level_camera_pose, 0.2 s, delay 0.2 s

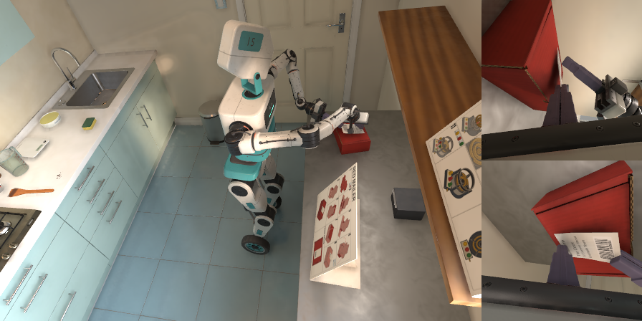R 450 1177 1215, 42 82 38, -84 20 51, 0. L 348 1177 1242, 72 17 -67, 24 -97 1, 0. Base. Camera 1279, -12 73 67, 99 17 0
R612794554542582538416520551000 L587794561572517433524403501000 B500500500

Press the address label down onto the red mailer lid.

R613797553 L587794560572517433524403501014
